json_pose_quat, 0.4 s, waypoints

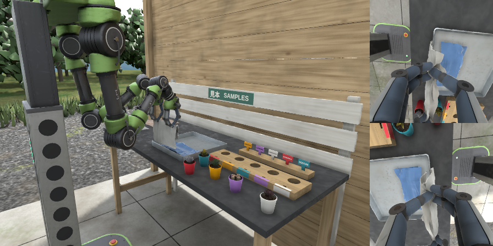R 459 -80 993, 2 0 -100, -100 -1 -2, 0, tips 0 -5 141, 12 6 144, -12 7 144. L 459 81 993, 2 1 -100, 100 1 2, 0, tips 0 6 142, 12 -5 144, -12 -5 144. Base. Camera -211 -1118 1320, 57 78 -25, 81 -59 -1
{"right": {"position": [0.459, -0.080, 0.993], "rotation": [0.007, -0.709, 0.705, -0.004], "gripper": 0.000, "thumb": [0.000, -0.005, 0.141], "index": [0.012, 0.006, 0.144], "middle": [-0.012, 0.007, 0.144]}, "left": {"position": [0.459, 0.081, 0.993], "rotation": [0.005, 0.705, 0.709, 0.008], "gripper": 0.000, "thumb": [0.000, 0.006, 0.142], "index": [0.012, -0.005, 0.144], "middle": [-0.012, -0.005, 0.144]}, "base": [0.000, 0.000, 0.000]}

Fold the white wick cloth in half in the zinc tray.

{"right": {"position": [0.423, -0.081, 0.993], "rotation": [0.005, -0.709, 0.705, 0.000], "thumb": [0.000, 0.015, 0.129], "index": [0.012, -0.011, 0.135], "middle": [-0.012, -0.011, 0.135]}, "left": {"position": [0.423, 0.080, 0.992], "rotation": [0.001, 0.705, 0.709, 0.003], "thumb": [0.000, -0.015, 0.129], "index": [0.012, 0.011, 0.135], "middle": [-0.012, 0.011, 0.135]}}
